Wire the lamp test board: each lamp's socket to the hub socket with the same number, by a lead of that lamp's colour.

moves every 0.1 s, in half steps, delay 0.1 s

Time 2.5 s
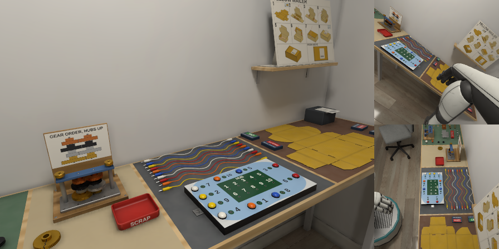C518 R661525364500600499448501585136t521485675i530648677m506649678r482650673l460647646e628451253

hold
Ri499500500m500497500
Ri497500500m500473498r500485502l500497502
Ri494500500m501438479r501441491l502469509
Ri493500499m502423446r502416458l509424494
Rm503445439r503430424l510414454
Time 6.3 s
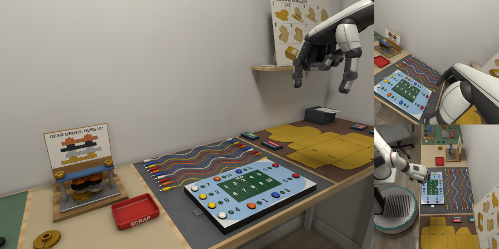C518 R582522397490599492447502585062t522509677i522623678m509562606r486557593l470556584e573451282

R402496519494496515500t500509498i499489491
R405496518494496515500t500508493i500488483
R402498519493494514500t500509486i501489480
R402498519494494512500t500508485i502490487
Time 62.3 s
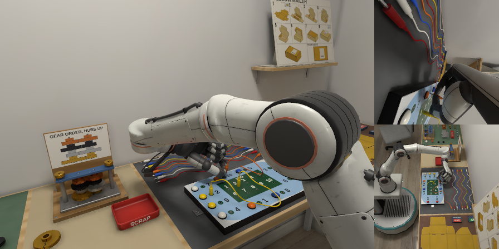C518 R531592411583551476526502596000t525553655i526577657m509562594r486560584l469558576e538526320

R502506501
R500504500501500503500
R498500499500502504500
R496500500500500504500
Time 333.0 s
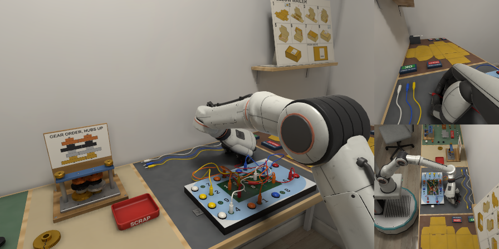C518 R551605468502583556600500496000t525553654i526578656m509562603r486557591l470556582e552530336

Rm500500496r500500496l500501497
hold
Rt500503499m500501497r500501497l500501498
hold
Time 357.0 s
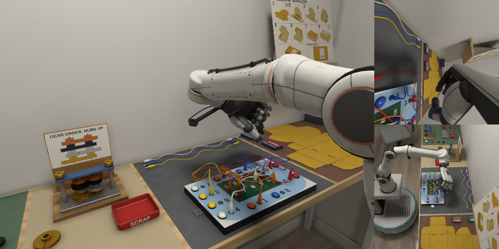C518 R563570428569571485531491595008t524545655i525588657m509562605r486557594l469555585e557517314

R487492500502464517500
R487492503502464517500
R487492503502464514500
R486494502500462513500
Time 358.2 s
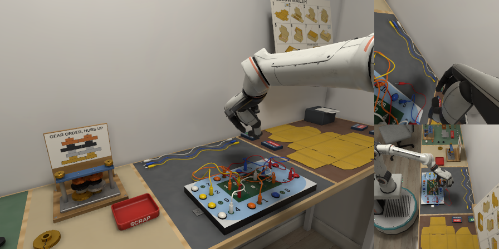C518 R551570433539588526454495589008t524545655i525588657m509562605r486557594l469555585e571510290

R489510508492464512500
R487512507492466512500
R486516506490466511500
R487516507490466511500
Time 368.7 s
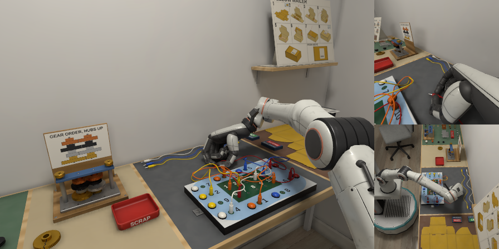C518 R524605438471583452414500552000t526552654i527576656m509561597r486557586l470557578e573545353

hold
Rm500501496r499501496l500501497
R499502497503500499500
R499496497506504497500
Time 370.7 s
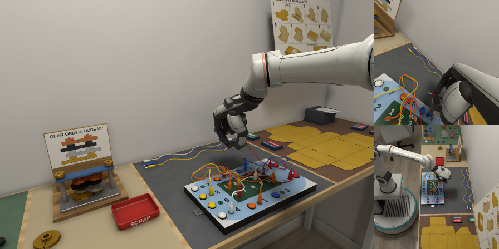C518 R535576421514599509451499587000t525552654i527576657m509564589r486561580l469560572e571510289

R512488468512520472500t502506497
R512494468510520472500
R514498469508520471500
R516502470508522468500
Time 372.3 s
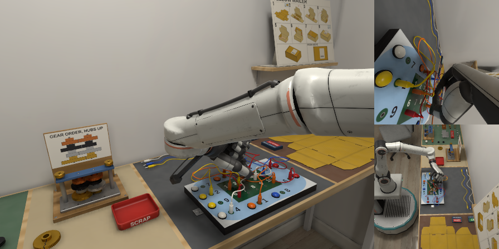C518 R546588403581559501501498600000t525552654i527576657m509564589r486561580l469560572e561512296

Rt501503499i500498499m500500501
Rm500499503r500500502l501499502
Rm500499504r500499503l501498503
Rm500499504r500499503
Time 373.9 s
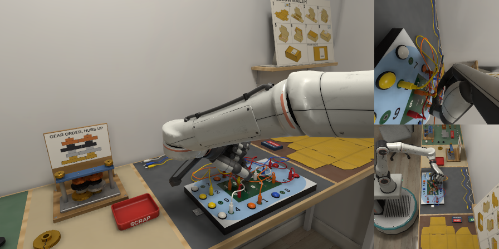C518 R546588403582558500501499600000t525552654i526576657m509563593r486559584l470558576e560512297

R504510500493500487500
R504510500492500489500
R503510499495500493500
R503508499
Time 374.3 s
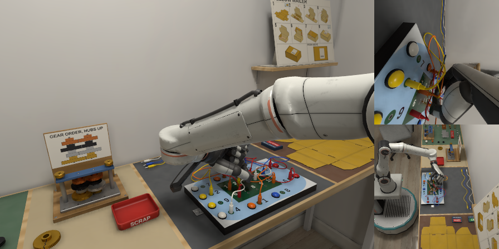C518 R547591403586551497502504600000t525552654i526576657m509563593r486559584l470558576e557513300

R500508500
R500508500
R498504499501500503500
R498500499500500504500
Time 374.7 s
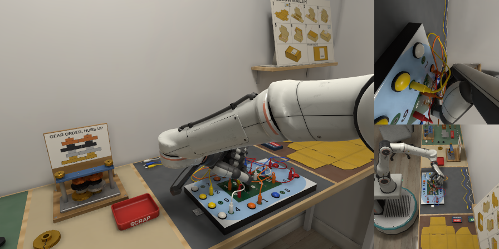C518 R547592404586550496502504600000t525552654i526576657m509563593r486559584l470558576e556513302

R496500498499500506500
R496500498500500504500
R498500499501500503500
hold
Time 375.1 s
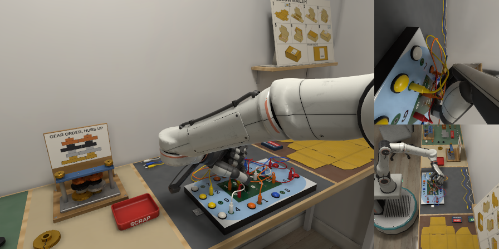C518 R546593403585553496502504600000t525552654i526577657m509563593r486559584l470558576e557513301

hold
hold
hold
R502500496508500502500t501505498i501495498m500500501
R502500496517500502500t501507497i501493497m500500499r499501499l500500499
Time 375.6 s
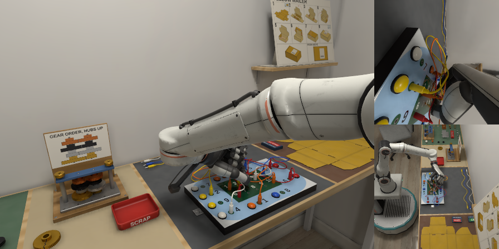C518 R546593403584553497502503600000t525552654i526577657m509563594r486559584l470558576e557513301

R503500495521500502500t502509496i502492496m500501498r499501497l500501498
R502502496521500502500t500510495i502489494m500501497l500501497
R502506496t501512495i503488493m500501497r500501497
R503510499504500500500t501514494i502486492
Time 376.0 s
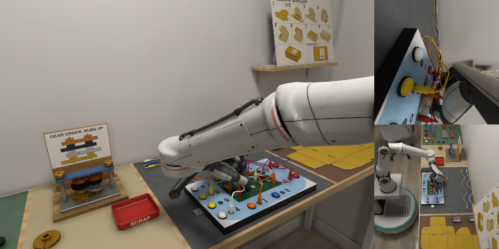C518 R546593403584555505501489599000t525553654i526577657m509564591r485560581l469559574e558512299

R503510499t502515493i503485491l500501499
R503508499t503516492i503484490m500500499r500501499
R503506499
Ri502483490
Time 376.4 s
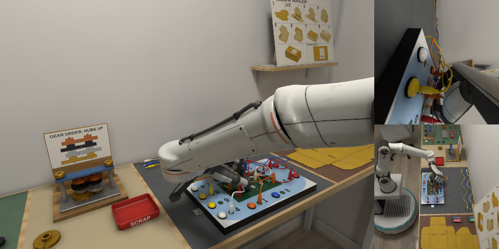C518 R546594403584555506501488599000t523553654i527577658m509564589r486561580l468560572e558512299

hold
hold
hold
hold
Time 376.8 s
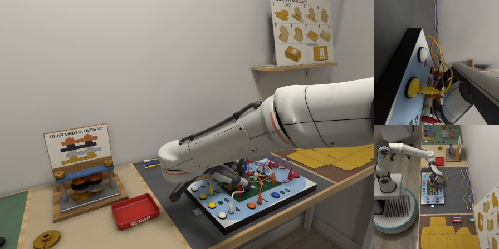C518 R546594403584555506501488599000t523553654i528577658m509564589r486561579l468560572e558513299

R503502499t503514493i501485490m500500501l501499501
R503500499t502508496i500492494m500499506r500500504l501499502
Rt502499499i496502497m500499508r500495507l501498506
R502498496t501496500i492509499m500497512r500496512l501498507
R505490498t502495501i497509500m500499511
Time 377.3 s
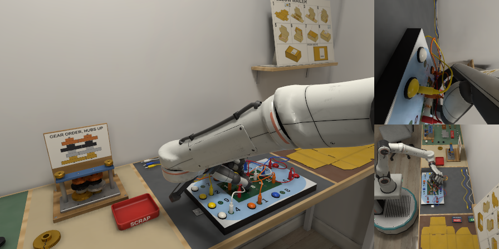C518 R546595403584555505501488599000t523553654i529577657m509563594r486559583l469558575e558513299

R507484499499500502500i497507501r500500506
R510484498t500497501i499502501l500500502
R510488498501500503500t500499500r500500502l500500502
R507492499i500499500l500500502
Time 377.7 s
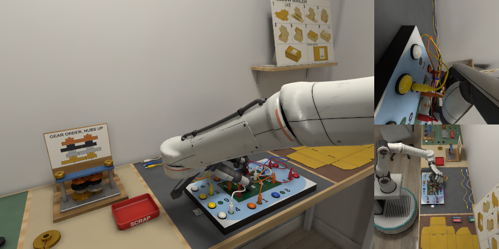C518 R547592403583555505501489599004t525548655i525586657m509562605r486557593l469557581e559512297

Rt500501500l500500502
Rl501499502
R501500498t500503500i501497500l501499502
Rt500505500i501495500
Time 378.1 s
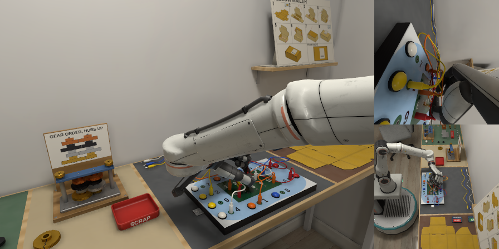C518 R548591403583556505502488599003t525549655i525585657m509562605r486557594l469556584e560512297

Ri501495500
Rt500504500i500495500
Rt500499500i500495500
Rt500501498i500498498r500501499
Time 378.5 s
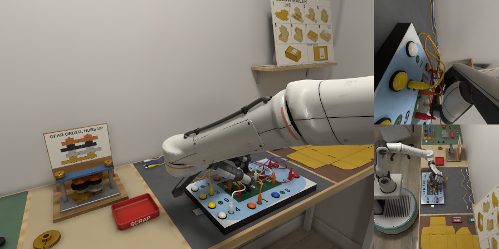C518 R548591403583556505502488599000t525553655i526580657m509562605r486557594l470556584e560512297

Rt501505496i501495496m500500496r500501496l500500497
Rt501510495i502492495m500499495r500500496l501500496
Rt501511495i502490495r500500496l501501496
R503502499t501510496m500500495r500500496l501501496
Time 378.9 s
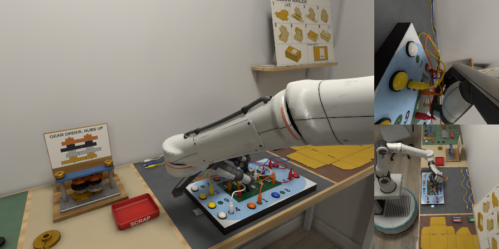C518 R548591403583556505502488599000t525554653i527578656m509561601r486557590l470556581e560512297

R503508499m500500495r500500496
R504512497t502510496i502490495r500501496l500501497
R504514497m500500496r500501496l500501497
R504516497m500500496r500501496l500501497
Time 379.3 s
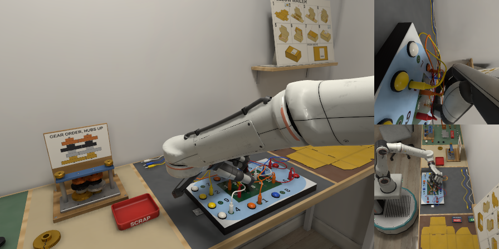C518 R548592403583556506502488599000t523555653i527578656m509561596r486558586l470558577e560512297

R506518497m500500496r499501496l500501497
Rm500501497r499501497l500501497
R505512498
Rm500502498r500502498
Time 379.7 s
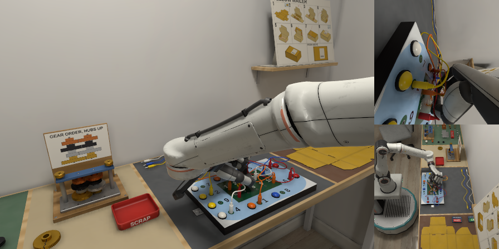C518 R548593403582556506501487599000t523555653i527578656m509562591r486559581l469559573e560512297

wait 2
R504506497t503508497i501491496m500501499r499502499
R504504497t503507497i501492496
R504502497t502504499i500495498m500499503r500499502l501499502
R504500497t501498501i499502500m500499508r500498505l501497508
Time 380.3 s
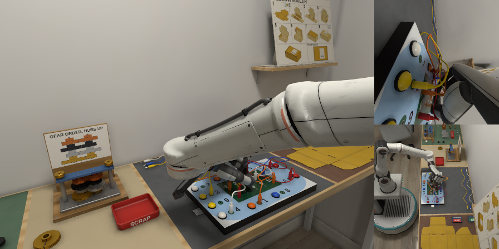C518 R548593403582556506502488599000t523555653i527578656m509564589r485561579l469559573e560512297

Rt501493501i498507501m500497512r501495510l501498506
Rt501493501i499507501m500499507r500498511l501498509
R496498500t501494501i499506501
R485488499i500502500m499500503r500501504l501499504
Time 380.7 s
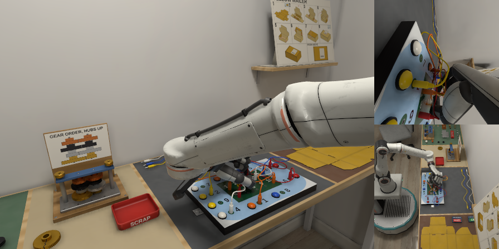C518 R548593402583556505502488599002t524550654i525584657m509561600r486556589l470556580e560512297

R476468499m499499505r500500502
R474448498498498504500t500498500i500501500m500500503r500500501l500500501
R482432500498496512500i500502500m500501503
R491426500499494524500
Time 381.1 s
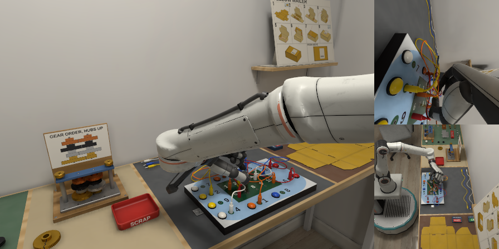C518 R544587403582557506501489599006t525546655i525587657m509561604r486557594l470555584e560512296

R486432506499492533500
R474442516497490537500
R454460528497490537500
R438474538497490537500
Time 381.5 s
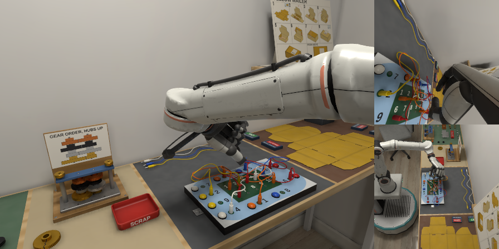C518 R539574404568573509498490600008t525546655i525589657m509562605r486557594l470555585e567510289

R431484541497490537500
R432486544496490538500
R431490543496490538500
R431496543496490538500
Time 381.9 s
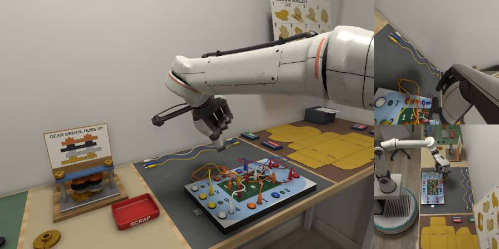C518 R523570413544589510493493599008t525546655i525589657m509562605r486557594l470556585e565511293

R429506542495490540500
R431514543495492540500
R431524543493492539500
R432532544493492539500
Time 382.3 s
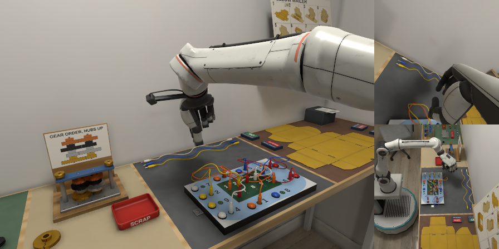C518 R505572423518598507488495599008t525546655i525589657m509562605r486557594l470556585e561512301

R432540544493492539500
R431546543493492539500
R432552544493494539500
R433556542493494539500
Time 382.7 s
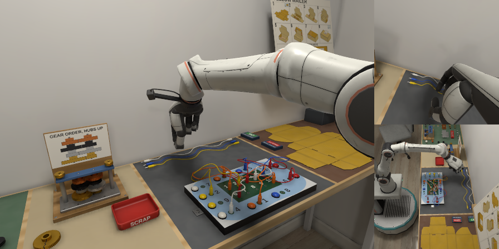C518 R488580432490599501483498598008t525546655i525589657m509562605r486557594l470556585e557516311

R437558539491494538500
R445558532491494538500
R466560523491494538500
R487558511491494536500
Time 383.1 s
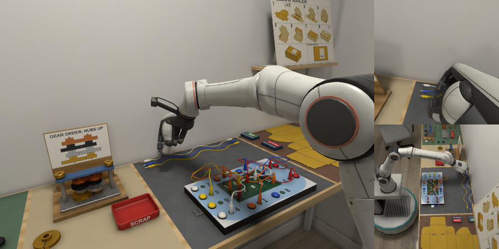C518 R472591441464593493478499597008t525546655i525589657m509562605r486557594l470556585e553522322

R500544504492498528500
R503530499495500518500
R504514497497500510500
hold
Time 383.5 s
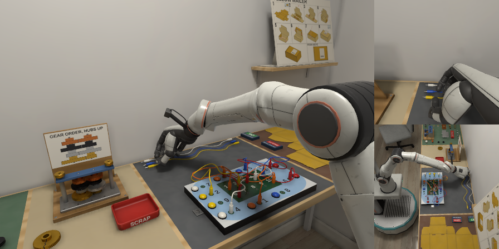C518 R470600442447584486475500597008t525546655i525589657m509562605r486557594l470556585e554524327

hold
hold
R501500498
hold
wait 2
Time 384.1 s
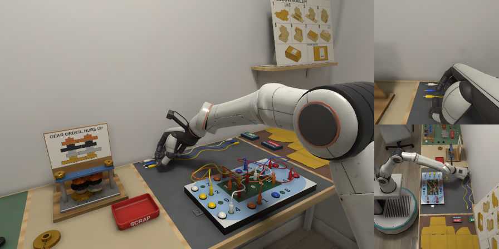C518 R470601442446583486475500597008t525546655i525589657m509562605r486557594l470556585e555524328

R492500494508500502500
R482502486514500503500
R476506481520500506500
R477512479520500506500
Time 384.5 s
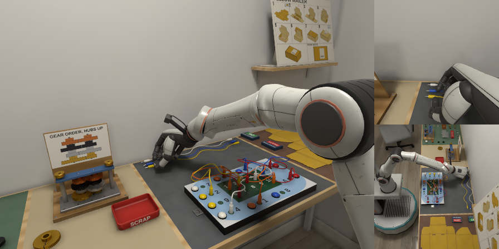C518 R467601441444583492475492596008t525546655i525589657m509562605r486557594l470556585e554523326

R490518484508502502500
R502518488496502498500
R511512488488500496500
R514506482482500495500
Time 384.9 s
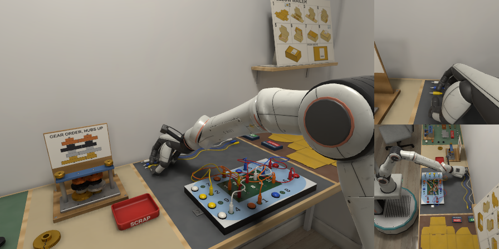C518 R465605438444583496476489596006t526547654i525589657m509562605r486557594l470556585e554522323

R513506484484500496500t498497501i499499500
R511506488488500498500
R508504493492498498500
Rt498497502
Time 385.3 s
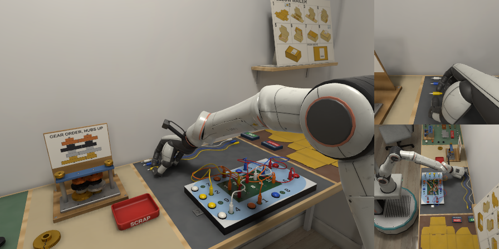C518 R467605435445583487476499597007t525546654i525588657m509562605r486557594l470556585e555522323

hold
Rt499502501i500497500
Rt499505500i500495500
Ri501495500
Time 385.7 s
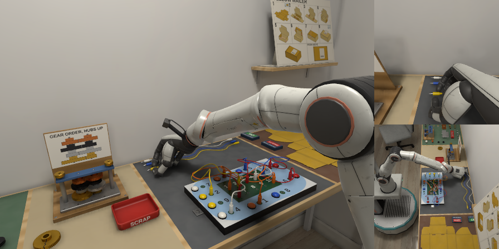C518 R467605434446583486475500597007t525546655i525587657m509562605r486557594l470556585e555522323

Rt499504500i500495500
R501504498i500495500
Rt499502500i500495500
Rt499503500i501495500
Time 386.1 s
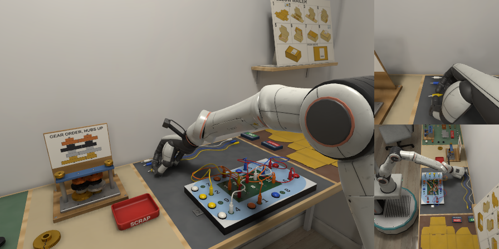C518 R467605434446583486475500597000t525550654i526581657m509562605r486557594l470556585e555522323

Rt499503500i501495500
Rt499499500i500499500
Rt499502499i500497498m500500499r500500499l500500499
Rt500505498i501495497m500500496r500500496l501500496
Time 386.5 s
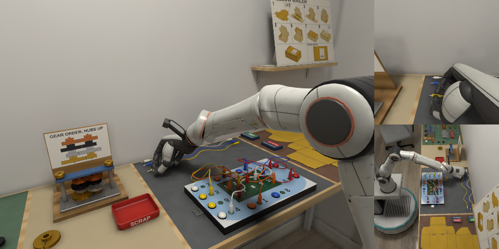C518 R467605434446583486475500597000t525551654i526578657m509562605r486557594l470556585e555522323

Rt500507498i501494497m500500495
Rm500500495r500500496l501501496
Rm500500495r500500496l501501496
Ri501495498m500500496r500500496
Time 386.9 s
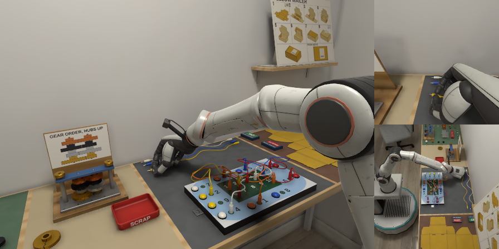C518 R467605434446583486475500597000t526552654i526577656m509562600r486557589l470556580e555522323

Rm500500496r500501496l501501497
Rm500500496r500501496l500501497
hold
Rm500500496r499501496l500501497
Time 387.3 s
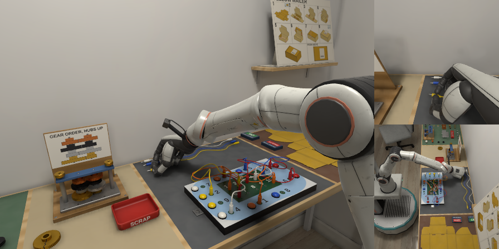C518 R467605434446583486475500597000t526552654i527576656m509562594r487558584l470558576e555522323

hold
R501500498501502498500m500501497r499501497l500501498
R501496498502504492500
R501486494503506486500i501494497m500502498r500502498l500501499
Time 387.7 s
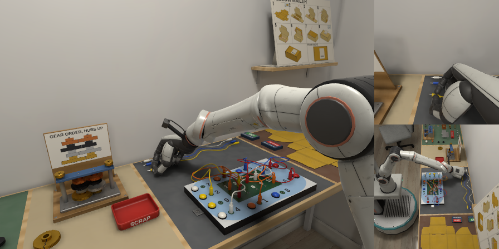C518 R467605434447584487476500597000t526553654i527576656m509563590r486558581l469559573e555522323

R502474492506508480500
R509464487508510475500
R529464466508508471500
R548462446508504468500
